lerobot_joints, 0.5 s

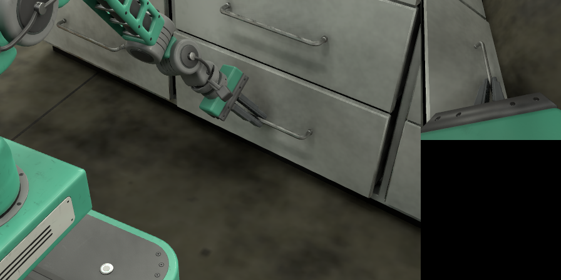R joints -4 71 7 70 32 1 -78, 716 -138 186, 47 -50 -73, -78 14 -61, 10. Torso joints 23. Camera -274 -555 994, 68 37 -63, 48 -88 0
{"j1.pos": -3.6, "j2.pos": 70.8, "j3.pos": 7.2, "j4.pos": 69.8, "j5.pos": 31.8, "j6.pos": 0.9, "j7.pos": -77.9, "grip.pos": 9, "t1.pos": 22.7}

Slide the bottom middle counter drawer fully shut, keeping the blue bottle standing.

{"j1.pos": -3.3, "j2.pos": 72.7, "j3.pos": 6.4, "j4.pos": 66.9, "j5.pos": 31.5, "j6.pos": 1.4, "j7.pos": -78.7, "grip.pos": 0, "t1.pos": 22.7}
